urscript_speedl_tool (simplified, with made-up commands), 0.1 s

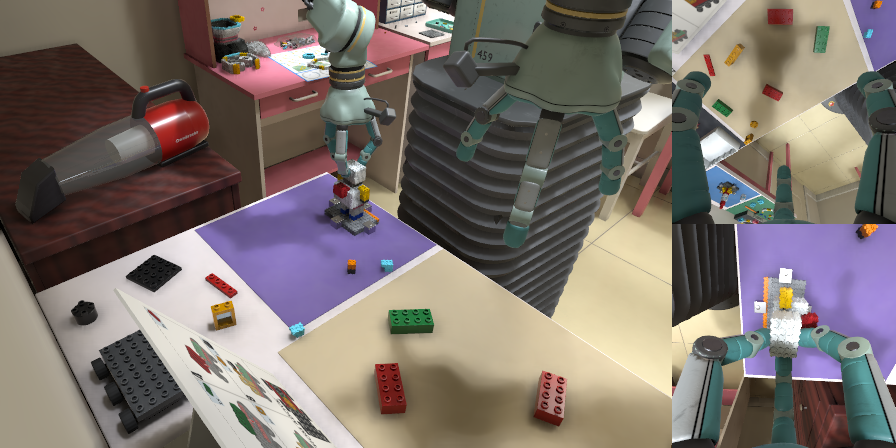R 34 462 778, 5 100 -8, -97 3 -26, 21, tips 0 -20 145, 18 11 145, -12 7 144. L 194 256 401, 0 100 0, -57 0 82, 142, tips 0 82 147, 71 -41 147, -71 -41 147. Base. Camera 577, 1 61 79, 100 -2 0

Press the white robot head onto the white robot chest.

right: speedl(in_tool([0.001, 0.004, 0.021, 0.00, 0.00, 0.00]), a=5)
right: rq_move(246)
right: set_thumb([0.000, 0.000, 0.000])
right: set_index([0.000, 0.000, 0.000])
right: set_middle([0.000, 0.000, 0.000])
left: speedl(in_tool([0.000, 0.000, 0.000, 0.00, 0.00, 0.00]), a=5)
left: rq_move(0)
left: set_thumb([0.000, 0.000, 0.000])
left: set_index([0.000, 0.000, 0.000])
left: set_middle([0.000, 0.000, 0.000])
set_base([0.000, 0.000, 0.00])
